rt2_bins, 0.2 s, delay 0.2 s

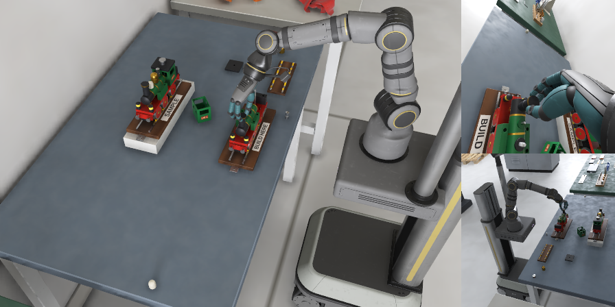R 470 154 155, -1 0 -100, 52 85 -1, 16, tips 12 25 105, 21 53 105, 5 54 105. Base. Camera 184 1091 1061, 22 -64 -74, -95 -32 -1

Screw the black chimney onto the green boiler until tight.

0 128 128 128 128 129 72 251 128 128 128 128 127 128 128 128 128 128 128 128
